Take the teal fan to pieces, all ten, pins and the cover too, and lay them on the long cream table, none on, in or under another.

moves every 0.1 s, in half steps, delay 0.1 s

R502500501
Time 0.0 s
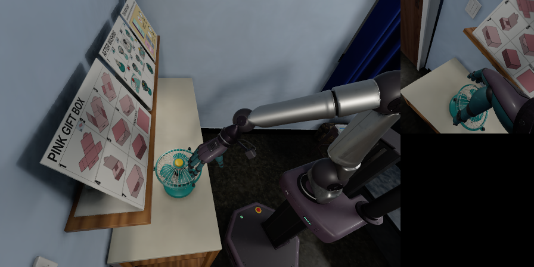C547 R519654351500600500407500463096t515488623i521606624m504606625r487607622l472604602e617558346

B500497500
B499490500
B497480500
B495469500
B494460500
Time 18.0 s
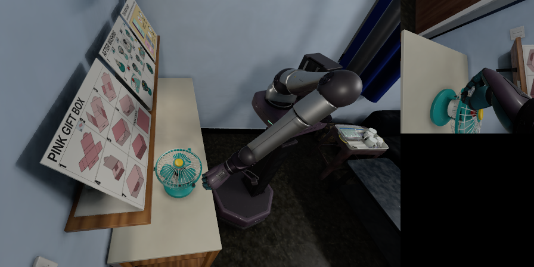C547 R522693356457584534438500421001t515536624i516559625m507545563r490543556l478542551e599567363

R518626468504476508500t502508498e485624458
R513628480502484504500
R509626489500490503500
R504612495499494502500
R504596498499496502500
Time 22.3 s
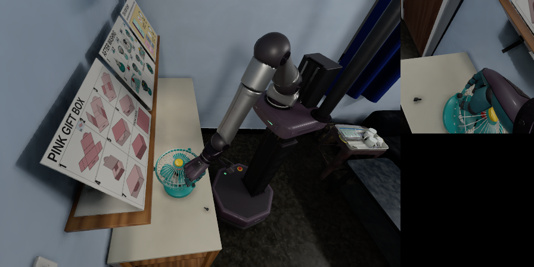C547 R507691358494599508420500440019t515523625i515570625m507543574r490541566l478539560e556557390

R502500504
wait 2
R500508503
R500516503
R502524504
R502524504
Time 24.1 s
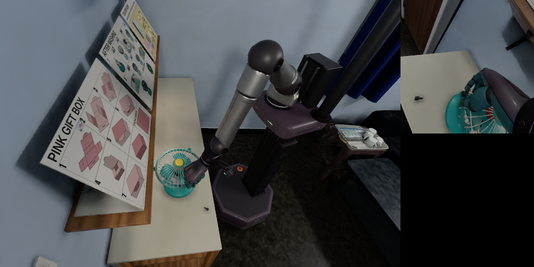C547 R507697358494599508420500440009t515530625i515565626m507543574r490541566l478539560e553561389

Rt500506500i501494500
Rt500501500i501494500
Rt500505499i500496499
Rt501509497i501492497m500500498r500500498l501500499
Rt501510497i501494497m500500497r500500497l501500498
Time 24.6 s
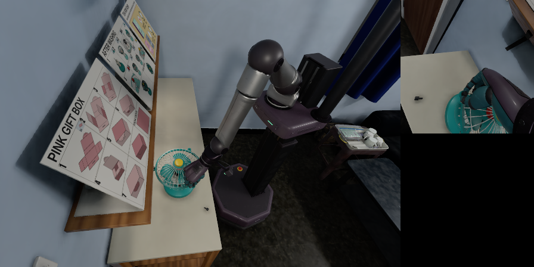C547 R507697358494599508420500440002t515534625i516559626m507543574r490541566l478539560e553561389

Rt501512496i502491497l501500497
Rt501512496i502489497m500500497r500500497
R503494500t501513496i502488496m500500497l500500498
R504490498t501513496i502486496m500500497r500501497l500501498
R504484498t501515495i502486495m500500497
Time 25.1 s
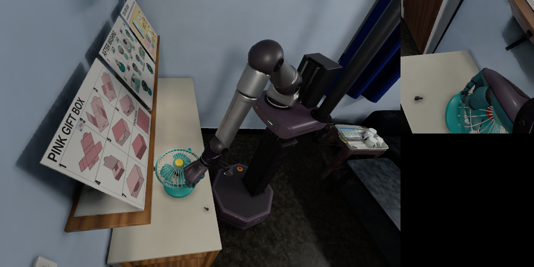C547 R507697358494599508420500440000t515536625i516558626m507544570r490540562l479539556e553561389

R503476500t501516495i502485495r500501498l500501498
R502470501t502517495i502483494m500501498r500501498l500501498
R500466503t503518494i503482493m500501498
R499468502t503519493i503481492m500501498r499501498l500501498
R499478507t503520493i503480492m500500498
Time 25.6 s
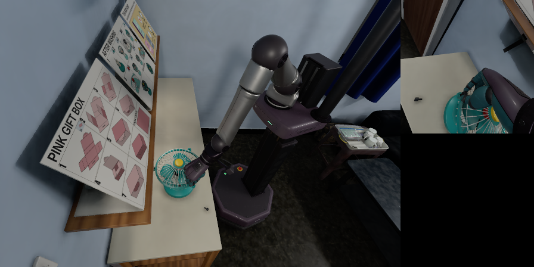C547 R508692358494599508420500440000t514537625i517558626m507545566r490542559l479541553e556558390

R498488506t504521492i503479491m500500498r500501498
R499494504
hold
hold
R505492497503498502500
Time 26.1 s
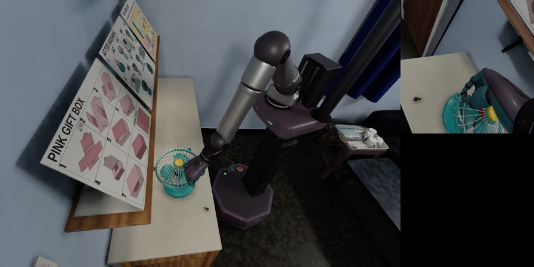C547 R507690358494599508420500440000t514537625i519558626m507545564r490543557l478541552e557556391

R509486489506494505500t505517494i499482493m500500499r499500499l500500499
R516488477511486509500t506515495i499484494
R522496466514482514500t506514496i500486495
R528510458521476519500t504513496i502487495
R531522451523474523500t502512496i502487496
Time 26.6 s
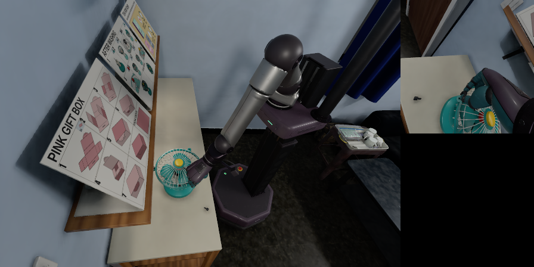C547 R510689354487598514425500433000t517537625i516559626m507545563r490543556l478542551e563556385

R534536448524472524500t500512496i501488496
R534546448523470526500t500511496
R535564449522470527500
R534578450519472528500t499510497i502488496
R532598454517474526500
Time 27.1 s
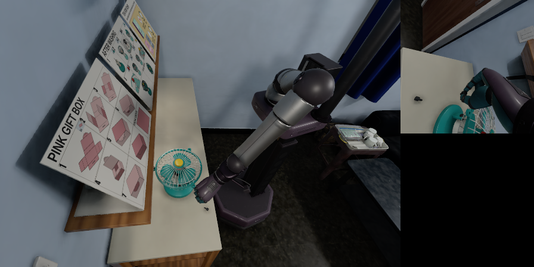C547 R516699343465590526441500419000t517537625i516559626m507545563r490543556l478541551e583569366

R528610461514476524500
R524618470511480519500
R517616478507486513500
R510602487504492508500
R507586495501496506500
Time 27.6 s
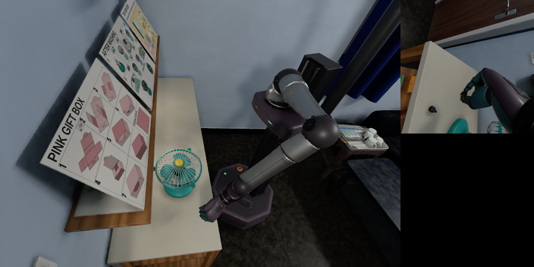C547 R520722335448581527454501411001t516536625i516558626m507545563r490543556l478541551e599599354

R504566501
R504550501499498502500
R507534498
R510524497
R514516496
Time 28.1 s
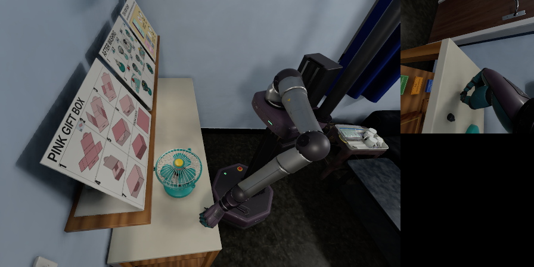C547 R521735334446580526456500410001t516536625i516558626m507545563r490543556l478541551e601615353

R515514497
R511510499
hold
hold
hold
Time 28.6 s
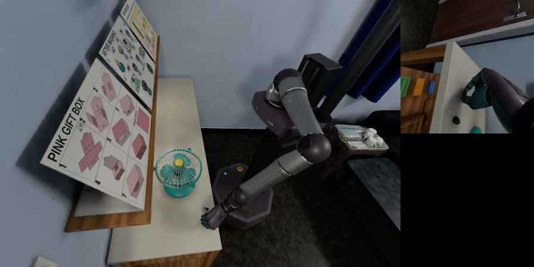C547 R523737333446580526456500410000t514536625i516558626m507545563r490543556l478541551e603617353

R503500502t501505498i501494498
R503498502t501500500i500500501
Rt500498500i500502500
R503496502t500496500i499504500
R500486503t500490500i499510499m500500502r500499502l500499501
R500470503t501487499i500514498m500497504r500499504l500499504
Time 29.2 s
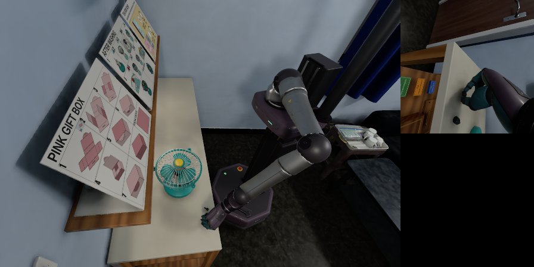C547 R524737333446580526456500410005t514533625i515561626m507545563r490543556l478541551e603617353

R500454503t501491499i500509499m500499507l500499503
R500442503i500503500m500500504r500499506l501499505
R496424505499500502500m499501506l501500503
R493406509495498503500t500501500m499500505r500499505
R484392518491496505500l500500502
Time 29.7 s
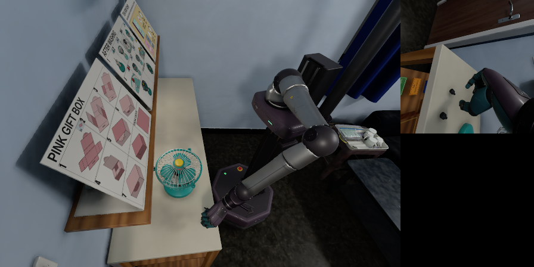C547 R523726333446580526456499410020t515523624i515571626m506543571r490541563l478540557e603608353

R475384526488494506500
R463386534485494506500r500500501
R451390543483492505500l501500501
R439402551485488503500
R430412557488486503500
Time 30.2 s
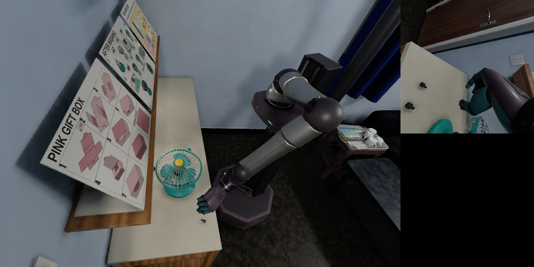C547 R515702339442580515461488409019t515523624i515571626m506543574r490540566l478540559e594585357

R422424563490484503500l500499501
R415436568494484501500
R409448573500482497500
R403460574504482495500
R399470576509480495500
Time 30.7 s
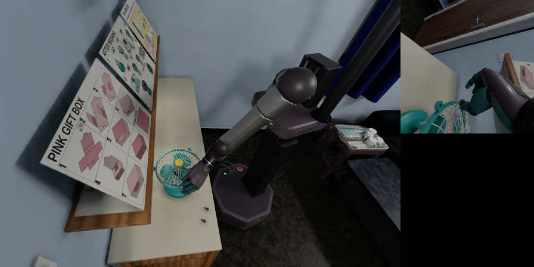C547 R497687352440580504472484405019t515523624i515571626m506543574r490540566l478539560e573570369

R399480576512480494500
R401490577515480494500
R401498577515480494500e420508566
R406508574514482496500
R413516569512484494500
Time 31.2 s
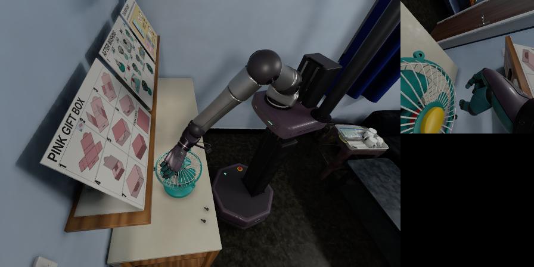C547 R475684368443582503486494401019t515523624i515571626m506543574r490540566l478539560e553567385

R430522557508486496500
R444524545504488498500
R465526531503492500500
R481522518
R494514508500498500500
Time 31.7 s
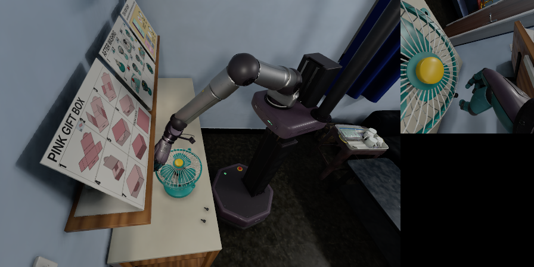C547 R461690378445583503495500400019t515523624i515571626m506543574r490540566l478539560e541574394

R499508504
R500504503
hold
hold
hold
R500508503
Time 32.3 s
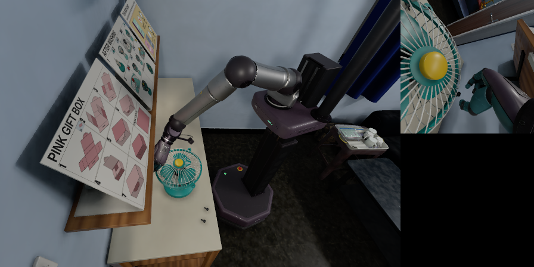C547 R460691378445583502496500400019t515523624i515571626m506543574r490540566l478539560e539576394

R502516504
R502522504
R500522503
R500518503
R500514503
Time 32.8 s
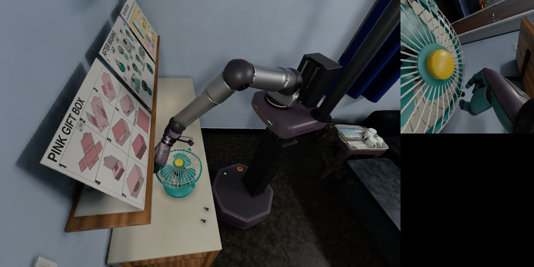C547 R460695378445583502496500400019t515523624i515571626m506543574r490540566l478539560e538579394

hold
hold
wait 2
Rt500504501i500494500
hold
Rt500504500i500494499
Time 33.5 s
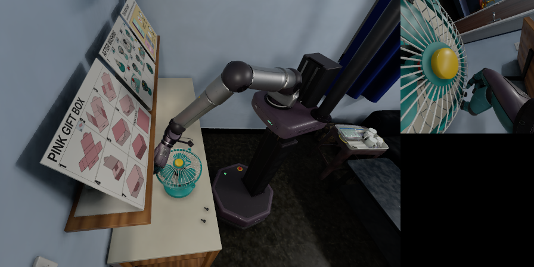C547 R460697378445583502496500400018t515524624i515571626m506543574r490540566l478539560e537581394

Rt500506500i500493500
Rt500506500
hold
Rt500505500i501493500
Rt500506500i501493500
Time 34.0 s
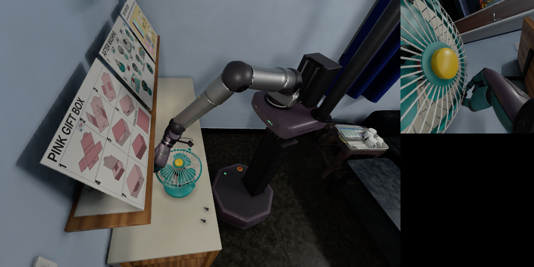C547 R460697378445583502496500400005t515532625i515561626m506543574r490540566l478539560e537581394

Rt500501500i501493500
Rt500505498i501494498
Rt501513496i502488495m500500498r500500498l501501498
Rt502521492i503482492m501500497r500500497
Rt502523491i503480491l501501497
